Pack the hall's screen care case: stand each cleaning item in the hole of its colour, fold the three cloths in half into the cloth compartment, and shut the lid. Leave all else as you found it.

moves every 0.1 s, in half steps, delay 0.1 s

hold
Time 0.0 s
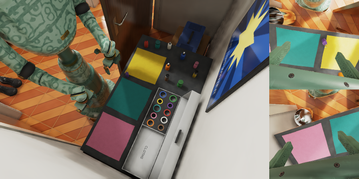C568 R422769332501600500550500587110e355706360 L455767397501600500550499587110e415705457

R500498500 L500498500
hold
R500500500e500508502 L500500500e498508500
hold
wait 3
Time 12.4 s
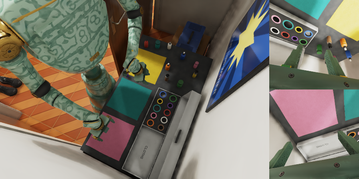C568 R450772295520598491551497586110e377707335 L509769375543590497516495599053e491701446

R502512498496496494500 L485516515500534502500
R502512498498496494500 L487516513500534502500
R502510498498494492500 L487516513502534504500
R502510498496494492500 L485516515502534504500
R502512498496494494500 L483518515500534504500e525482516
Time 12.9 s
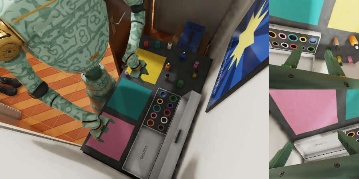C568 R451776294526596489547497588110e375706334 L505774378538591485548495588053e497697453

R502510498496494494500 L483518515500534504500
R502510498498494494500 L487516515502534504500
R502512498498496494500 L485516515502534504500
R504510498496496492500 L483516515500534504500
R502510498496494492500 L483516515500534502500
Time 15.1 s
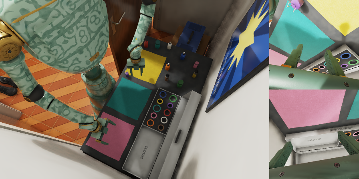C568 R453786292545588485532500595110e371705330 L491789392501594467600500505053e511686456

Re492516500 Le508508503
R500498500e490520501 L500498500e508510507
Re490522501 Le508512507
Re488526503 Le511514509
Re488528503 Le511516511
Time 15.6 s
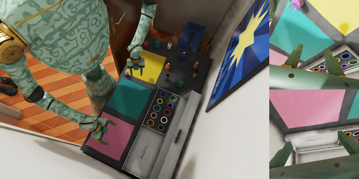C568 R454786292545588484532500595110e369709330 L491789391501594467600500505053e513688458

Re488532501 Le511518511
Re488534501 Le513520511
Re488538501 Le513522511
Re488538501 Le513522513
Re490538499 Le511522511
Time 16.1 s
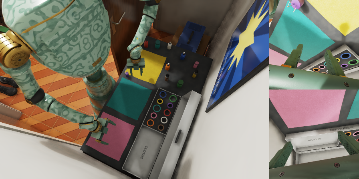C568 R453786292545588484532500595110e365718331 L491789392502594467600500505053e516693461

Re492538498 Le511522511
Re492538498 Le511524509
Re494538498 Le511524509
Re496538496 Le509524509
Re496538496 Le509524509
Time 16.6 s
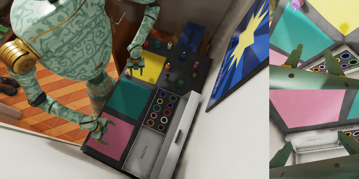C568 R453786292545588484532500595110e363729330 L491789392502594467600500505053e519699464

Re498538496 Le508524507
Re498538496 Le508524507
R502500500e500540496 Le508524505
Re500536496 Le508522505
Re500528496 Le506518504
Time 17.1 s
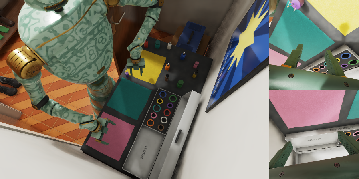C568 R453786292545588485532500595110e362740329 L491789392502594467600500505053e521706467

Re500522496 L500502500e504516502
R500502498e500518496 Le502514502
Re500514498
hold
hold
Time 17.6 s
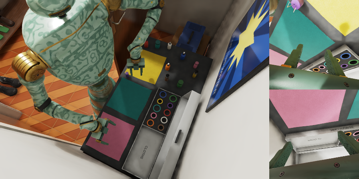C568 R453786292545588484532500595110e362746328 L491789392502594467600500505053e523709468

hold
hold
L487504509502502500500
L473510520
L462514528500504500500
R498500502 L454516535500506500500
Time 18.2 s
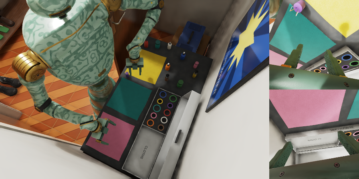C568 R454786292545588485532500595110e362746328 L487790394501595468600500504053e521711470

L454520537
L456524535500504500500
L464534526
L471542520500502500500
L481542513
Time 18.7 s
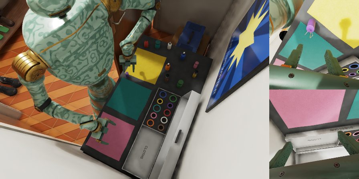C568 R453786292545588485532500595110e362746328 L477797402500595468600500500053e516715473

L489538509
L490532507
L494522504
L496510502
hold
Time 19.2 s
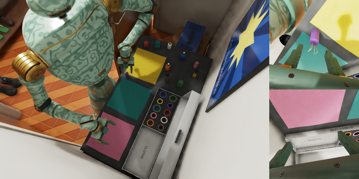C568 R453786292545588485532500595110e362746328 L473806405500595468600500500053e513720472

L500500500
hold
L500502500
L498512500e503508492
L496522500
L498530498
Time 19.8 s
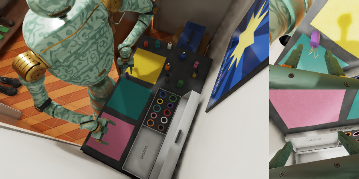C568 R453786292545588485532500595110e362747328 L473809405500595468600500500053e513721471

L496532498
L498526500
L500516500
L500508500
hold
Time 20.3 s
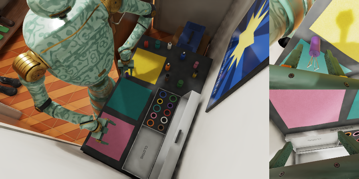C568 R453786292545588485532500595110e362747328 L472815404500595468600500500053e511724469

hold
L500500500500500500496
hold
L500498500500500500496
hold
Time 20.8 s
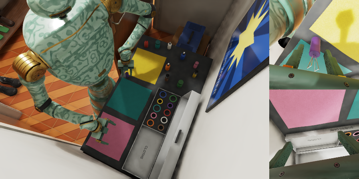C568 R453786292545588485532500595110e362747328 L472816404500595468600500500045e511724469

L500500500500500500496
hold
L500500500498500500496
hold
L500500502500500500496
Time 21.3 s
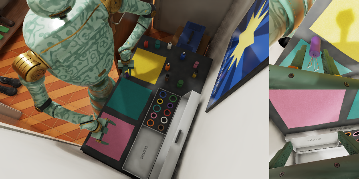C568 R453786292545588485532500595110e362747328 L472816404500594467600500500037e511724469

hold
L500498500500500500496
hold
L500500500500500500496
hold
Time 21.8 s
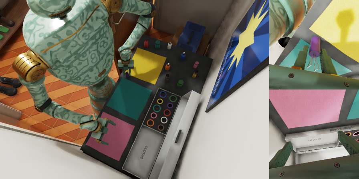C568 R453786292545588485532500595110e362747328 L472815405500594467600500500025e511724469

L498500500500500500496
hold
L500500500500500500496
hold
L500500500500500500496
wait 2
L500486500
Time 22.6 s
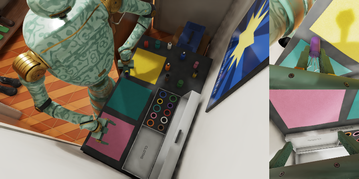C568 R453786292545588485532500595110e362747328 L472816405500594467600500500023e511724469

L500470500
L504454496
L511442491
L527438478
L544438463e533468488
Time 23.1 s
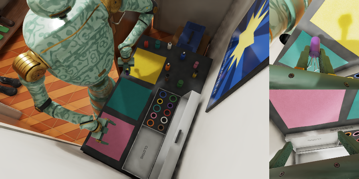C568 R453786292545588485532500595110e362747328 L475802402500594467600500500023e515718472

L559454452500490500500e533474478
L569474446500480500500
L575488441500474500500
L576496439500470500500
L578498439500470498500
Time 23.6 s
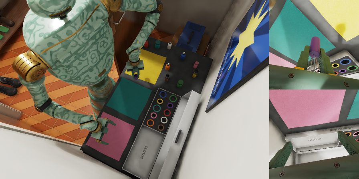C568 R453786292545588485532500595110e362747328 L492796389505595468599501516023e521715466

L578498439500470498500
L578498439500470500500
L578498439500470500500e513502449
L579500441500470498500e513502445
L579498441500470498500
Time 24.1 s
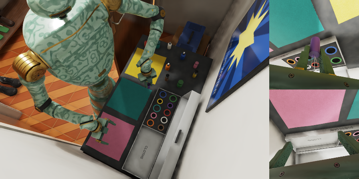C568 R453786292545588484532500595110e362747328 L514796372514595471590500543023e524716454

L579498441500470500500
L577498441500470500500
L577498441500470500500
L577498441500470498500
L575498443500470498500
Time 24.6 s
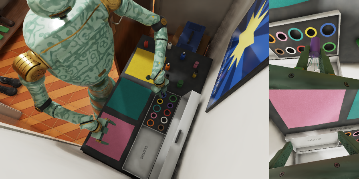C568 R453786292545588484532500595110e362747328 L536796355521595476574500568023e525718438

L569500448500472498500
L552510461500480498500
L535522476500488498500
L517532489500494498500
L506534498
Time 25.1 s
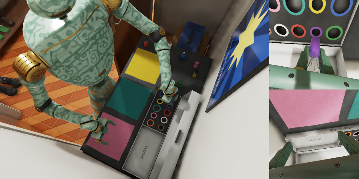C568 R453786292545588485532500595110e362747328 L550799344526595482559500581023e522719421

L500530500
L498520500
L498508502
hold
L500500502
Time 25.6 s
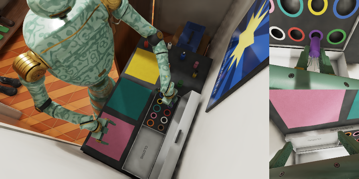C568 R453786292545588485532500595110e362747328 L551805344526595481559499581023e519721417

hold
hold
L496506500
L494510502
L496510502
L498510500
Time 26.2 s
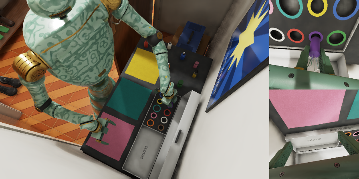C568 R453786292545588485532500595110e362747328 L550806344526595482559499581023e519722417

L498508500
L500506500
L500506500
L500508500
L500508500e500496494
